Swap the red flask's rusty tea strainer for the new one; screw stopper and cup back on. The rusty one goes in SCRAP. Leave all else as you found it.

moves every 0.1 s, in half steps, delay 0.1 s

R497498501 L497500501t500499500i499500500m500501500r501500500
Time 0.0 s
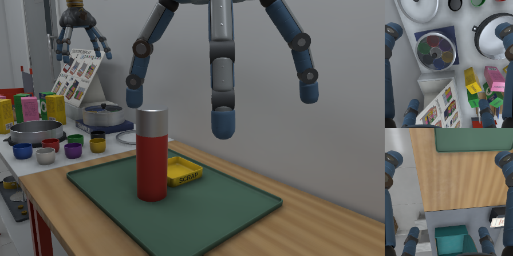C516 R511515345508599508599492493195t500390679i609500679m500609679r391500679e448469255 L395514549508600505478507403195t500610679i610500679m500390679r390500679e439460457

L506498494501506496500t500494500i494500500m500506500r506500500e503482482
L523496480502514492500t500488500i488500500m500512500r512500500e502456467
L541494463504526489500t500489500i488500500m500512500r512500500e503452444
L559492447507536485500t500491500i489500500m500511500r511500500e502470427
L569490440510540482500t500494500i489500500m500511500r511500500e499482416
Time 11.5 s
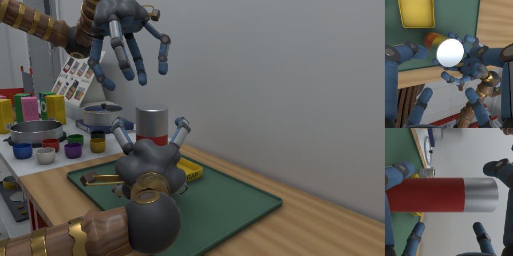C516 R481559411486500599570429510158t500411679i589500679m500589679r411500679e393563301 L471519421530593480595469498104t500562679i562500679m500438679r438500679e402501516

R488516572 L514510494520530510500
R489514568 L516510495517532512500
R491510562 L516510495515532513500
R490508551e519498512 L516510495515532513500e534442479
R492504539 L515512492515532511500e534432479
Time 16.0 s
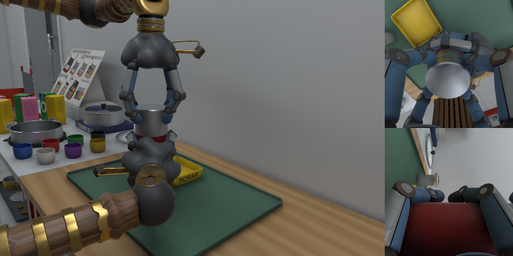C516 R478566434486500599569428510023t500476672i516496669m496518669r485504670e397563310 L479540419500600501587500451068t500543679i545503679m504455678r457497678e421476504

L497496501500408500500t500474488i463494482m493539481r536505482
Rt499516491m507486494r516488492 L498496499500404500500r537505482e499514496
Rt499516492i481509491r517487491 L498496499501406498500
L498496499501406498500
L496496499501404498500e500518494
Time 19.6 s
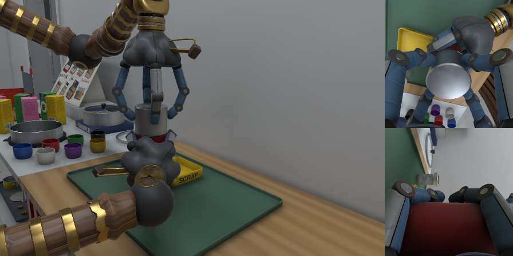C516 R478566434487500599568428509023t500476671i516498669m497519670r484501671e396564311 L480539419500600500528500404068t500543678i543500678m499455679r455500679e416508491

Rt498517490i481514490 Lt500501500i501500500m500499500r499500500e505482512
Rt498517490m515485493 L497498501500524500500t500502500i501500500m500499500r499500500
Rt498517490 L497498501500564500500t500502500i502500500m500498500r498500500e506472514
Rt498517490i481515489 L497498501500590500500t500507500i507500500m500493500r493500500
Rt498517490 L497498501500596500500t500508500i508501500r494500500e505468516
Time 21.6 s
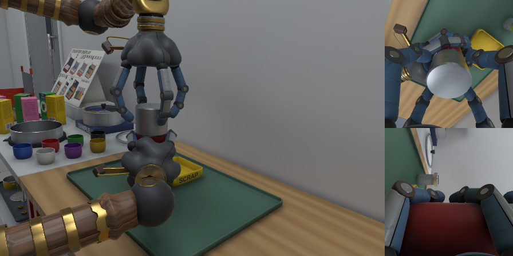C516 R478566434487500599569428509023t500477671i516498670m497520670r484501671e397564310 L480539419500600501458499591087t500553679i553500679m500447679r447500679e420480504

Rt497517490r518481489 L497498501500594500500
Rt497517490 L497498501500594500500
Rt497517490 L496498499499596502500e501486503
Rt497517491 L498498499500596500500
Rt497517491m517484492 L499498502500596500500
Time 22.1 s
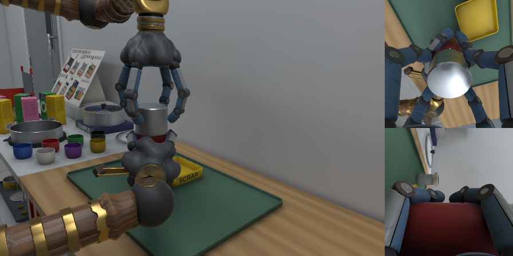C516 R478566434487500599569428509024t500477671i516498670m498520671r484501671e397564310 L479539419500600500547500588087t500553679i553500679m500447679r447500679e421476504

Rt497517491 L497500501500596500500e501484503
Rt497517491i481516490r517482491 L497498501500594500500
Rt497517491 L497498501500594500500
Rt497517490 L497498501500596500500e503488499
Rt497517490r518481489 L498498499500596500500
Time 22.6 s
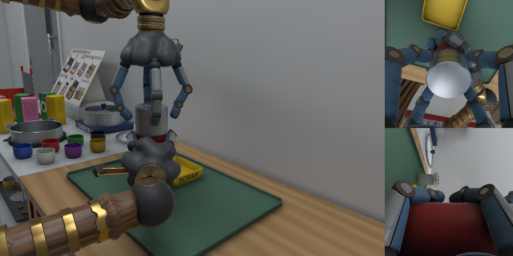C516 R478566434487500599569428509024t500476671i517498670m498520671r483501671e397564310 L479539419500600500599500517087t500553679i553500679m500447679r447500679e421472505

Rt497517490i480517489 L498498499500596500500
Rt497517491 L498500499500594500500e503488499
Rt497517490r517482490 L497498501500566500500
Rt497517490i480517488 L497498501500528500500
Rt497517490m517484491
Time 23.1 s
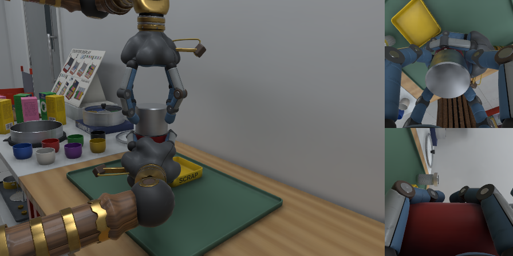C516 R478566434487500599569428509024t500477671i517498670m498520671r484501671e397564310 L480539419500600501579500438087t500553679i553500679m500447679r447500679e421468505

Rt497517490
Rt497517491 Lt500499500m500502500r502500500
Rt497517491m518485493 L497498501500498500500t500493500i494500500m500508500r508500500
Rt497517491i481517489 L497498501497496501500t500488500i488500500m500513500r513500500
Rt497517491 L497500501t500488500
Rt497517490m518484491 Lt500498500i495500500m500506500
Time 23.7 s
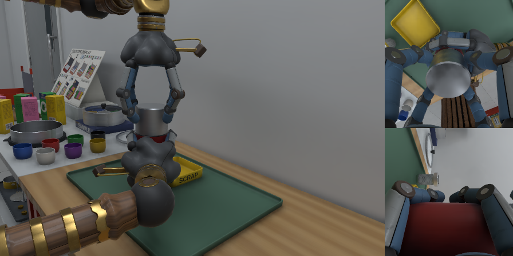C516 R478566434487500599569428509024t500477671i516498670m498520671r484501671e397564310 L479539419500600500578500437075t500547679i549500679m500453679r453500679e421469505

Rt497517491 L497500501500478500500t500492496i490500496m500512495r512500495
Rt497517491 L497500501500446500500t500482492i476501490m500526488r526500488
Rt497517490 L499500502500422500500t500475489i466500485m499535483r535500483e501506498
Rt497517490m517485492 L499498502500410500500t500473488i463499482m499538481r538501481
Rt497517490 L497498501500408500500t500472487i461499481m498540480r539501480
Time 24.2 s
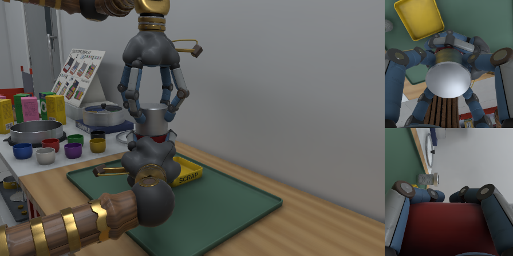C516 R478566434487500599569428509023t500477671i516498670m498519670r484501671e397564310 L479539419499600499595500468069t500545679i546501678m501456679r457499679e421470506

Rt497517491m518485493 L497498501500406500500t500472487e501510496
Rt497517491 L497498501502406501500
Rt497517491 L497498501502406501500i461499481
Rt497517490m518484491 L497498501500406500500e499514497
Rt497517490 L497498501500406500500
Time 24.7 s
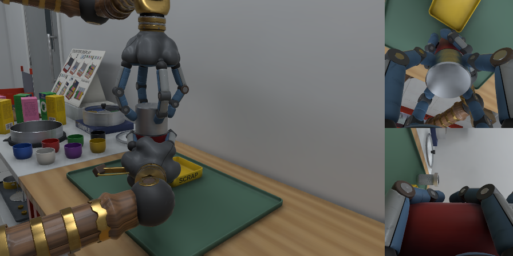C516 R478566434487500599569428509024t500477671i516498670m498520671r484501671e397564310 L480539419500600500584501554068t500544678i545500678m501456679r457499679e421473505

Rt497517491 L496498501500406500500
Rt497517491 L496498501502406501500m498540480r540502480e502512494
Rt497517491i480518489m517485493 L498498499502406501500
Rt497517491 L498498499500408500500e499514497
Rt497517491 L497498501500408500500
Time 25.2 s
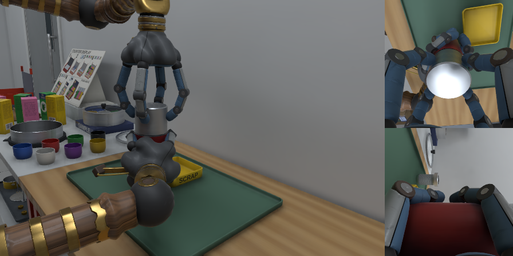C516 R478566434487500599569428509023t500477671i517498670m498520670r484501671e397564310 L480539419500600500509500600068t500544678i545500678m501456679r457500679e420477505

Rt497517490m518484491 L496496501500406500500e499514496
Rt497517490 L496496501500406500500
Rt497517490 L498498499500406500500
Rt497517491i479518488 L498498499500406500500e500516494
Rt497517491m518485493 L498496499500406500500
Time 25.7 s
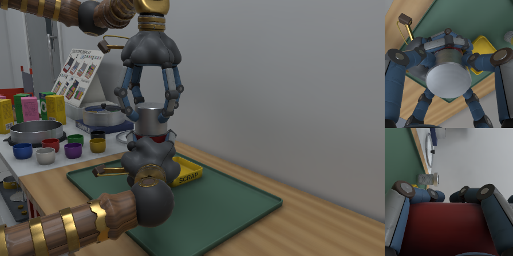C516 R478566434487500599569428509023t500477671i517498670m498520670r484501671e396564311 L480539419500600499428501570068t500544678i545500678m500456679r457500679e419482504

Rt497517491 L498496499500406500500
Rt497517491 L497498501500406500500i461498481e500518492
Rt497517490m518484491r516482491 L497498501500406500500
Rt497517491m518483491 L498496499500406500500
Rt497517491 L498498499500406500500e499520489
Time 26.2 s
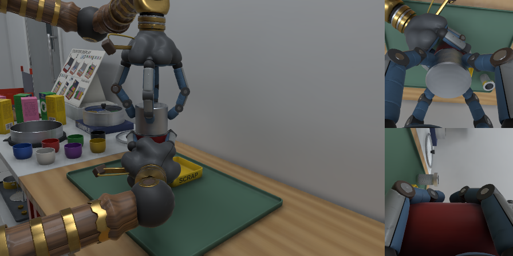C516 R478566434487500599569428509024t500477671i517498670m498520671r484501671e397564310 L479539419500600499401500487068t500544678i545500678m500456679r457500679e419487502

Rt497517491 L498498499500408500500
R496504501499500502500t497517491 L497498501500408500500
Rt497517490 L497498501500406500500e499522489
Rt497517490 L497498501500402500500
Rt497517490 L498498499500402500500
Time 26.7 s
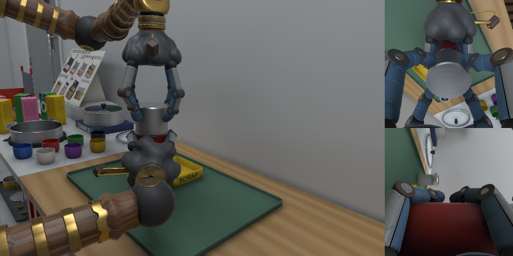C516 R478566434487500599569428509024t500477671i517499670m498520671r484501671e397563310 L479539419500600499448499415068t500544678i545500678m500456679r457500679e418494500

Rt497517491 L498498499502402501500e498524485
Rt497517491i479518487 L498498499502408501500
Rt497517491 L497498501500444500500
Rt497517491 L497498501500482500500m498540480r540503480
Rt497517491i480518489
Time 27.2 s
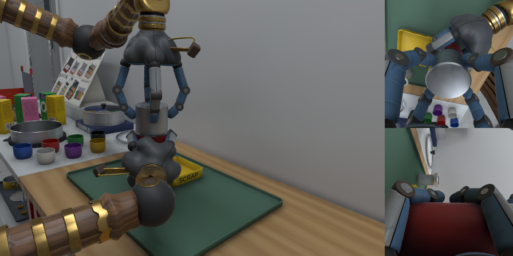C516 R478566433487500599569428509024t500477671i516499670m498520671r484501671e397564310 L479539419499600499526499403068t500544678i545500678m500456679r457500679e417501496

Rt497517491
Rt497517491 Lt500479491i470499487m498531486r531502486
Rt497517491i479518488 Lt500493498i489500497m500511497r511501497e500490506
Rt497517490 Lt500501500i501500500m500499500r500500501e503478511
Rt497517490 L497498501500502500500t500501500i501500500r499500500e505474512
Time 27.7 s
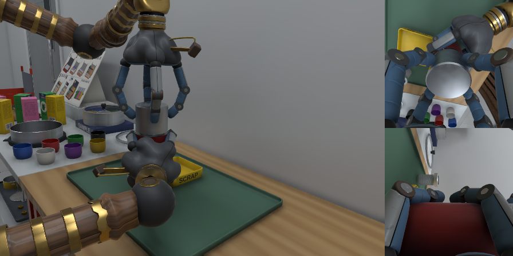C516 R478566434487500599569428509024t500476671i517499670m498520671r484501671e397563310 L479538419500600500527500404070t500545678i545500678m500455679r456500679e417500496

Rt497517490 L497498501500508500500t500501500i502500500m500498500r499500500e504472514
Rt497517491m519483491 L498498499500540500500t500502500i502500500m500498500r499500499e508436528
Rt497517491i479519487 L498500499498572499500t500505500i505500500m501494500r494499499e511414533
Rt497517491 L497498503498586499500t500506500i506500500m501493499r492499499
Rt497517491 L497498501498590499500t500504500i504500500m500495500e503470509
